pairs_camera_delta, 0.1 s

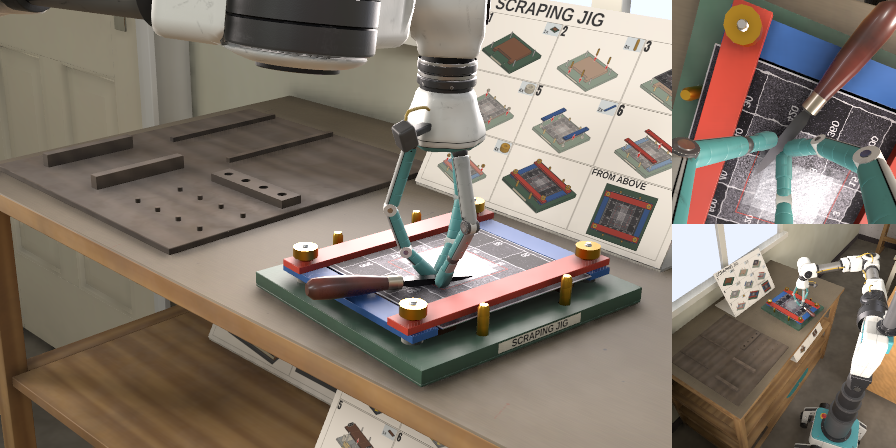R 106 52 1145, -2 94 35, -45 -32 83, 6, tips 0 -13 199, 1 5 198, -8 5 199. Base. Camera 508, 0 -93 -36

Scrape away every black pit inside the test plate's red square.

position x=-35 y=-15 z=+44 rotation rx=-0.4 ry=-21.5 rz=-8.0 grip=-6 thumb thumb_x=+0 thumb_y=+7 thumb_z=-2 index index_x=-4 index_y=-7 index_z=-2 middle middle_x=+6 middle_y=-3 middle_z=-2 | base forward=+0 left=+0 turn_left=+0.0
